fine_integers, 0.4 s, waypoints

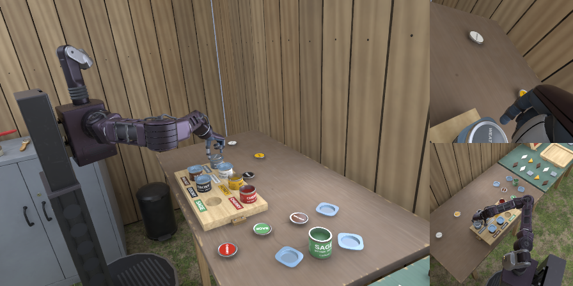R 450 -279 906, 0 0 -100, 99 15 0, 38, tips 12 4 105, 12 73 106, 5 36 60, -8 34 53, -18 33 48. Base. Camera -158 -1182 1374, 52 77 -36, 79 -59 -12
44975,-27876,90646,-20465,-23786,24,3788,1220,412,10503,1223,7276,10551,518,3643,5953,-823,3373,5348,-1758,3292,4805,0,0,0

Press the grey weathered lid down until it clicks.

44914,-27837,90991,-20492,-23779,32,2585,1217,847,10508,1223,6244,10546,518,3650,6205,-826,3380,5600,-1755,3294,4974,1,4,0
